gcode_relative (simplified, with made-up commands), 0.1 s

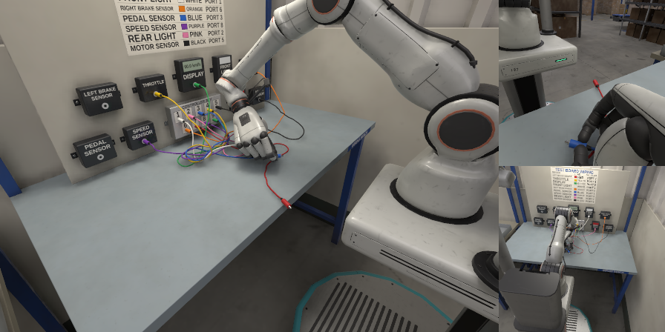R 493 -9 21, -40 -32 -86, -63 77 0, 0, tips 24 51 154, 26 77 157, 10 64 89, -14 60 80, -31 59 72. Base. Camera 86 584 422, 57 -64 -52, -76 -65 -2

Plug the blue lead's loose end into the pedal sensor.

G91 G1 X-0.1 Y-0.1 Z11.4 A0.0 B0.0 C0.0 S0.6
M100 (thumb) -0.5 -2.4 1.6
M100 (index) -0.5 2.1 1.6
M100 (ring) 0.0 1.1 -1.1
M100 (little) -0.7 1.3 -1.1
